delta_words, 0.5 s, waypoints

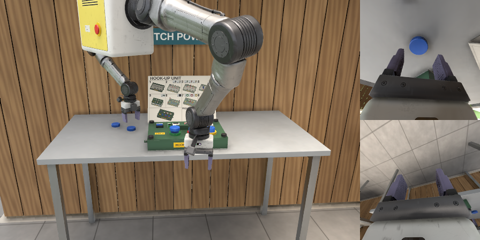R 65 481 920, 0 100 0, -99 0 12, 67. L -277 546 1596, 0 100 0, 80 0 60, 67. Base. Camera 614, 0 33 94, 100 0 0

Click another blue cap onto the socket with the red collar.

R right 0 L left 3 down 54 near 1 tipaway 0 B500500500
